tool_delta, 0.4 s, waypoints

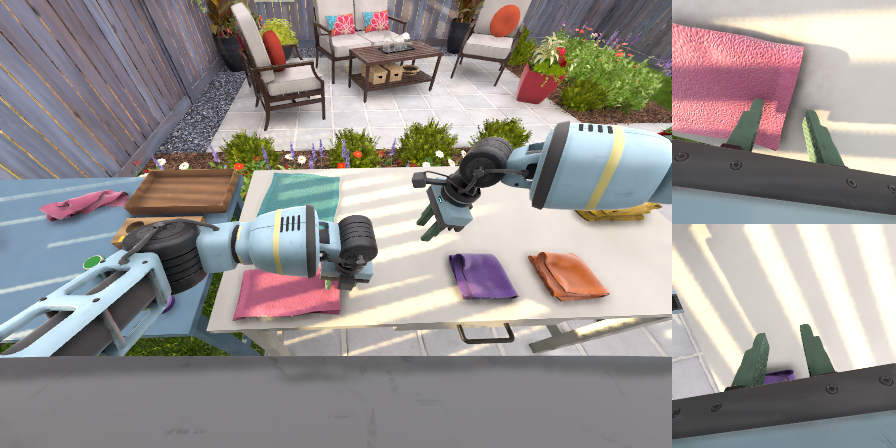R 218 448 340, -21 98 4, -1 -4 100, 36. L 8 555 241, -14 99 1, 99 14 -1, 45. Base. Head 0 52. Camera 1362, 0 78 62, 100 0 0

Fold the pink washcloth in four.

R500500500 L500499510500500500496 B500500500 E501500
